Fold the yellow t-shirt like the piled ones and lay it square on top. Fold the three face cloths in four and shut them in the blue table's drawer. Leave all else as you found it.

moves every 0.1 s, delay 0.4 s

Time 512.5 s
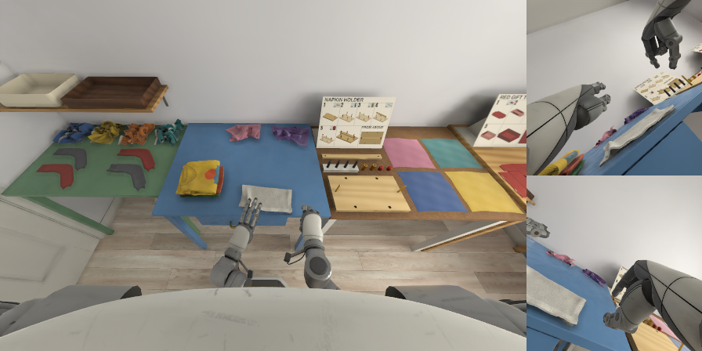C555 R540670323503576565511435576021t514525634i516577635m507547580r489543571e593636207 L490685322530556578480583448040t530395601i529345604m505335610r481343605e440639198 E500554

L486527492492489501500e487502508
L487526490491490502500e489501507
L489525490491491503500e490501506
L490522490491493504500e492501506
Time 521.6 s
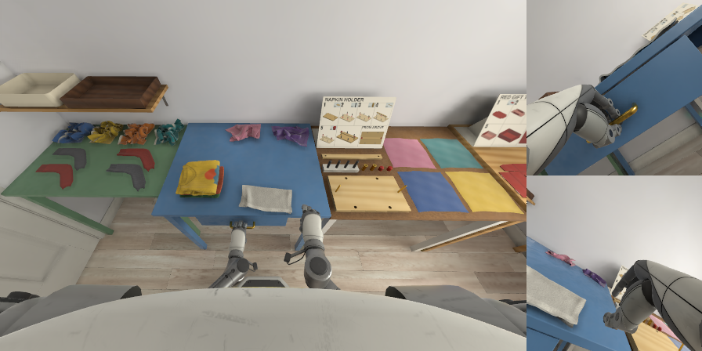C555 R540670323503576565511436576021t514525634i516577635m507547580r489543571e593636206 L475723328501575566499566425000t518453631i527440634m506440634r489436631e429646223 E500554

L500494483t503470483
L500494484t503470483
L500495485502499499500t503470483i502521491
L500495489t504469483
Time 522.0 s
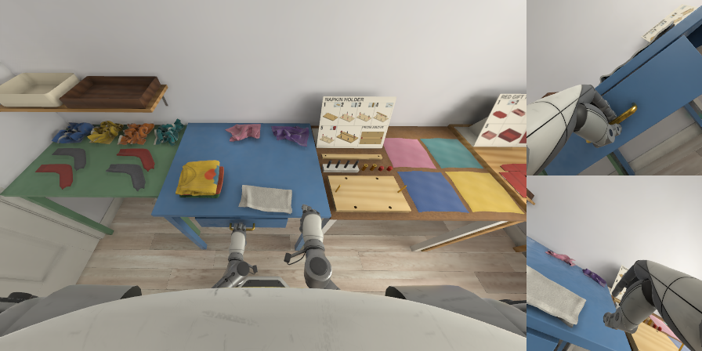C555 R540670323503576565511436576021t514525634i516577635m507547580r489543571e593636205 L475723324501575566499567425000t518452631i519439634m506440634r488436631e429645221 E500554

Lt504469483
Lt504469482
Lt504469482
L500495494t504469482
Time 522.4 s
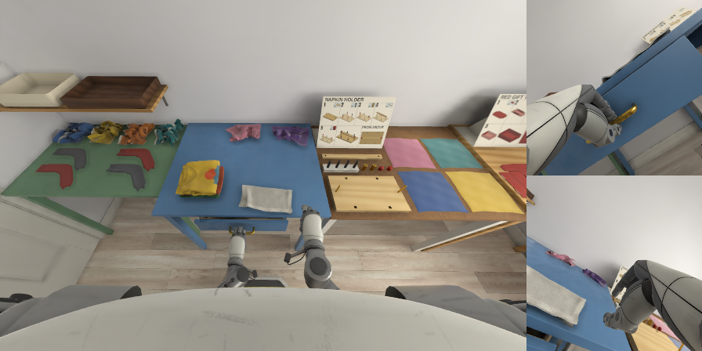C555 R540669323503576565511436576021t514525634i516577635m507547580r489543571e593636205 L475723320501574567499567426000t518452631i520439634m507441634r488436631e428645218 E500554

L500495489t504469482
L500495482t504469482m499509495
L500495477t504469482
L500495476502500500500t504469482
L500496477t504469482
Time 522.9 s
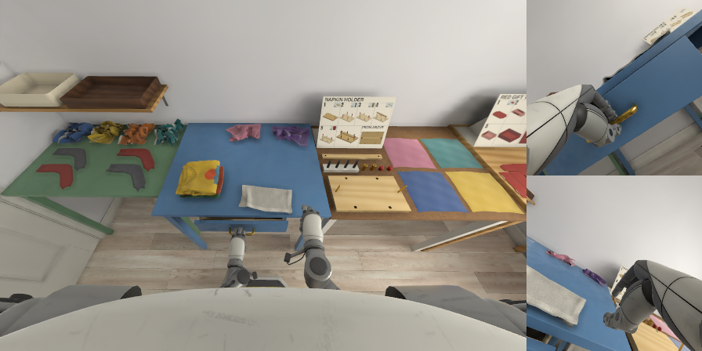C555 R540670323503576565511436576021t514525634i516577635m507547580r489543571e593636205 L475723319501574567499567426000t518452631i521439635m507441634r488436631e428645218 E500554

L500496477t504469482
L500496477501499500500t504469482
L500496477t504469482
L500496477t504469482
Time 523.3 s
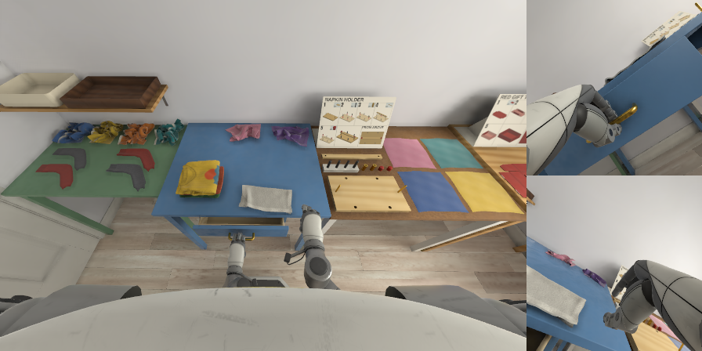C555 R540670323503576565511436576021t514525634i516577635m507547580r489543571e593636206 L475723312501573568499568427000t518452631i521439635m506441634r488436631e427644214 E500554

L500496477t504469482
L500496477t504469482
L500497476t504469483
L500497476t504469483
